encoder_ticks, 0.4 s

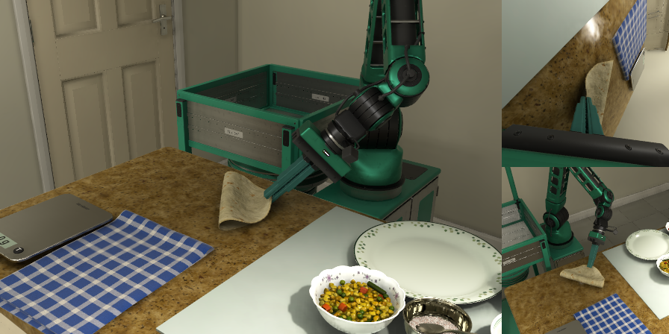R joints 55 10 0 137 50 21 -27, 228 -511 939, -56 -44 -70, -55 -44 71, 2. Camera 880 -1370 1480, -58 71 -41, 77 64 0
2669,2159,2049,3605,2622,2287,1736,2

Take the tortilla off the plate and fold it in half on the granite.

2657,2171,2056,3611,2633,2287,1762,4
